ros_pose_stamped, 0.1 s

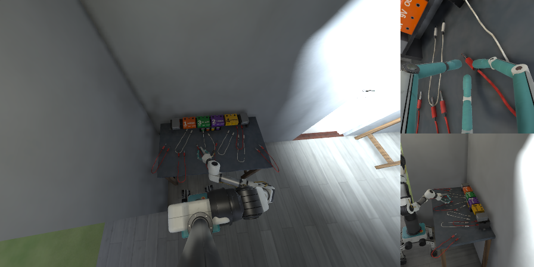R 483 -78 44, 77 25 -59, -56 -18 -81, 22, tips 0 -18 199, 15 9 199, -15 9 199. Base. Camera 38 -18 1188, 47 -7 -88, -15 -99 0
pose: {position: {x: 0.4828, y: -0.0776, z: 0.0438}, orientation: {x: -0.722, y: 0.523, z: -0.267, w: 0.366}}
gripper: {position: 0.0222}
thumb: {thumb_x: 0.0000, thumb_y: -0.0176, thumb_z: 0.1993}
index: {index_x: 0.0150, index_y: 0.0086, index_z: 0.1993}
middle: {middle_x: -0.0152, middle_y: 0.0087, middle_z: 0.1991}
base: {forward: 0.0000, left: 0.0000, turn_left: 0.000}

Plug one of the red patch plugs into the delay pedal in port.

pose: {position: {x: 0.4830, y: -0.0773, z: 0.0414}, orientation: {x: -0.723, y: 0.519, z: -0.267, w: 0.369}}
gripper: {position: 0.0231}
thumb: {thumb_x: 0.0000, thumb_y: -0.0180, thumb_z: 0.1994}
index: {index_x: 0.0157, index_y: 0.0089, index_z: 0.1995}
middle: {middle_x: -0.0157, middle_y: 0.0091, middle_z: 0.1992}
base: {forward: 0.0000, left: 0.0002, turn_left: 0.000}
